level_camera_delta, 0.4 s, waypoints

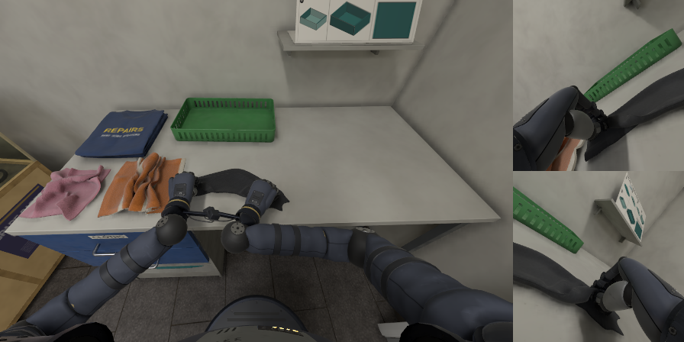R 24 512 361, 27 77 58, 31 -64 70, 0, tips 15 39 125, 22 51 126, 3 48 126, -13 47 122, -28 49 109. L -216 512 392, -8 77 64, 9 64 -76, 0, tips 14 -37 126, 22 -51 126, 3 -51 126, -12 -47 121, -27 -49 109. Base. Head 0 49. Camera 924, 0 75 66, 100 0 0

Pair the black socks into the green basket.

R500500500500500500503t501495498i500510500m500514499r500515500l498517501 L500500500500500500513t502506498i499486501m500486499r499484501l499481501
